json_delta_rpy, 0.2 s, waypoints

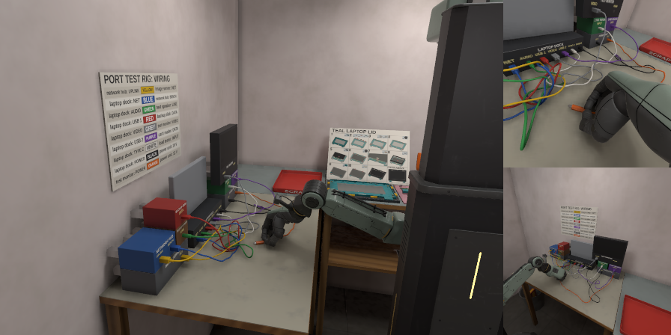R 112 500 -1, -25 35 -90, 89 46 -7, 0, tips 22 45 129, 25 63 131, 8 52 87, -13 48 77. Base. Camera -871 313 545, 94 23 -27, 24 -97 1

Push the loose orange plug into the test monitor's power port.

{"arm": {"position": {"x": 0.0, "y": -0.1, "z": 8.3}, "rotation": {"roll": -0.3, "pitch": -0.1, "yaw": 0.1}, "thumb": {"thumb_x": 1.0, "thumb_y": 6.0, "thumb_z": -3.0}, "index": {"index_x": 1.2, "index_y": -6.1, "index_z": -2.9}, "middle": {"middle_x": 0.0, "middle_y": 0.0, "middle_z": -5.3}, "ring": {"ring_x": 0.0, "ring_y": 1.0, "ring_z": -3.0}}, "base": {"forward": 0.0, "left": 0.0, "turn_left": 0.1}}
